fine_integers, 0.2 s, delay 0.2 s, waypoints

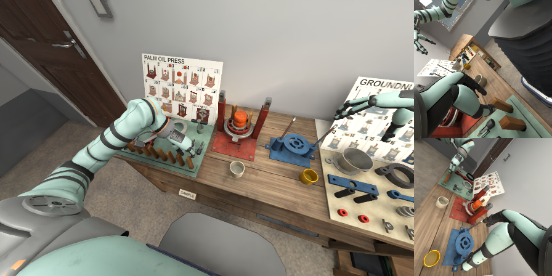R 466 -254 294, -1 0 -100, 50 87 0, 81, tips 13 -10 103, 18 89 104, 3 90 105. L 349 188 130, 1 -2 -100, 0 100 -2, 14, tips 13 -21 104, 13 -59 105, 5 -36 62. Base. Head 18 46. Camera 149 25 569, 54 21 -81, 30 -95 -5
46597,-25368,29371,-8145,-30289,8,8060,1265,-1037,10329,1779,8898,10428,341,8962,10528,34914,18782,13005,-38,31350,-263,1417,1283,-2075,10440,1284,-5856,10541,522,-3648,6238,0,0,0,3132,8023

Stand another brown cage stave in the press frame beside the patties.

46587,-25388,29351,-8215,-30268,19,8060,1258,-1031,10331,1785,8896,10429,337,8960,10529,34747,18876,12866,-17,31433,-223,1435,1277,-2085,10440,1272,-5825,10539,515,-3658,6259,21,-69,2,3108,8023
